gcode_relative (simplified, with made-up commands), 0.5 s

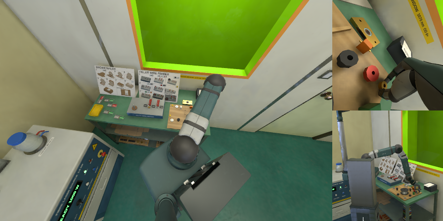R 304 -518 877, -19 -19 -96, 70 -71 0, 8, tips 15 30 125, 15 63 126, 6 44 74. Base. Head -35 56. Camera -2 132 1797, 46 -32 -83, -57 -82 0

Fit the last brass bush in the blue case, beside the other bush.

G91 G1 X0.1 Y0.7 Z13.1 A0.0 B0.0 C0.0 S0.0
M100 (thumb) 0.8 6.0 -1.4
M100 (index) 0.9 -5.2 -1.7
M100 (middle) 0.1 0.4 -3.8
